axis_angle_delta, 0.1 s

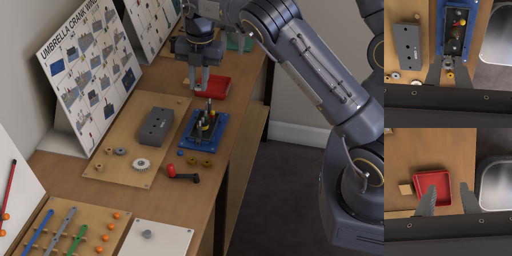R 493 -353 110, 0 0 -100, -100 -3 0, 38. L 516 -88 147, 0 0 -100, -100 -4 0, 19. Base. Camera 147 1218 1010, 23 -77 -59, -96 -29 1

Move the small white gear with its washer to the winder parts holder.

right position: 0.0 0.0 0.0
left position: 2.3 3.5 -2.8; gripper: 1.0
base: 0.0 0.0 0.0
